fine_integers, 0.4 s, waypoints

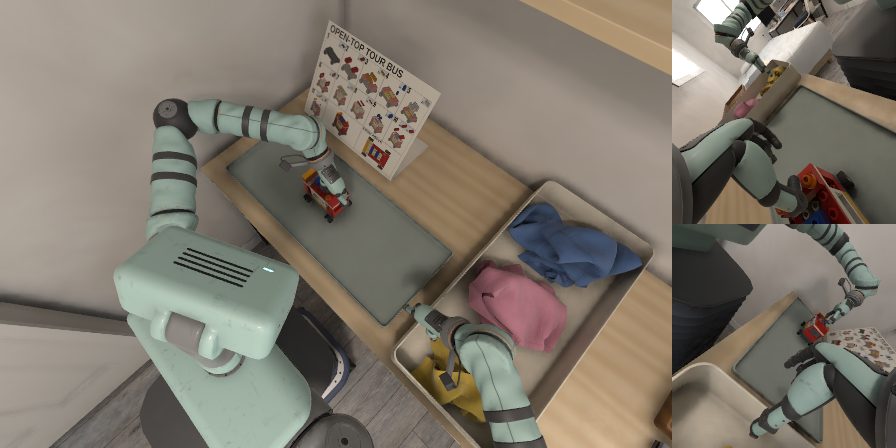R 392 -201 136, 0 0 -100, 7 100 0, 53, tips 13 -5 105, 13 84 105, 5 36 62. L 474 163 142, 0 0 -100, 0 100 0, 27, tips 13 -12 91, 13 -67 92, 5 -37 62. Base. Camera 227 -146 897, 24 31 -92, 72 -69 -4
39231,-20129,13556,-1090,-31389,-70,5266,1292,-532,10477,1308,8352,10500,522,3637,6207,47430,16291,14206,-5,31392,12,2686,1315,-1223,9109,1324,-6671,9165,544,-3668,6230,0,0,0

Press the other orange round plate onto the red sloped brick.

39247,-20137,13532,-1089,-31386,-69,5273,1303,-458,10533,1266,8420,10558,523,3637,6218,54535,14745,15348,-431,31428,17,2981,1303,-1081,9104,1312,-6906,9159,546,-3615,6215,-2,3,0
